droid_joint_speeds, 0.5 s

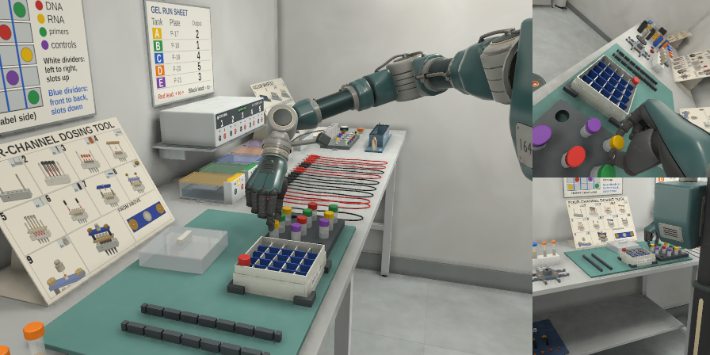R joints 67 76 -84 94 120 -56 -71, 467 -315 68, 0 0 -100, 29 96 0, 11, tips 15 27 124, 15 61 126, 7 44 75, -10 40 66, -21 39 60. Torso joints 695. Camera 420 603 439, 6 -96 -28, -100 -6 -2

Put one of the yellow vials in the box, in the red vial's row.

[0.08, 0.04, 0.07, 0.07, -0.02, -0.11, 0.11, 1.00, 0.002, 0.018, -0.004, 0.002, -0.017, -0.004, 0.000, 0.000, -0.009, 0.000, -0.001, -0.009, 0.002, 0.002, -0.008, 0.000]
